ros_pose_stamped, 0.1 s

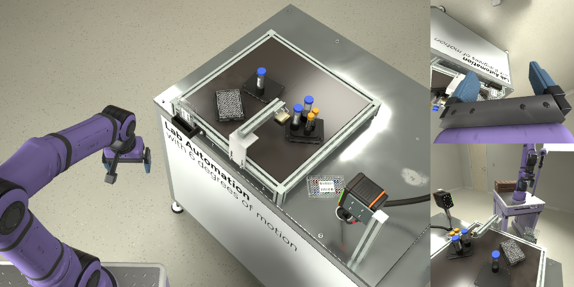R 515 -197 326, 0 0 -100, 0 100 0, 94. Camera -214 -467 1475, 57 2 -82, 2 -100 -1
pose: {position: {x: 0.5149, y: -0.1972, z: 0.3263}, orientation: {x: 0.000, y: -1.000, z: 0.000, w: 0.000}}
gripper: {position: 0.0940}

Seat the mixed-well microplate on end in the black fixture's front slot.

idle: true
